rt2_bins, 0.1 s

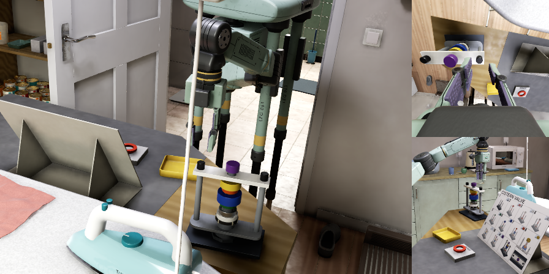R 776 252 270, 0 0 -100, 30 -95 0, 35. Camera 1670 732 760, -80 -42 -43, -50 86 8

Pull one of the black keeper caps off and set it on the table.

0 127 128 118 128 128 128 180
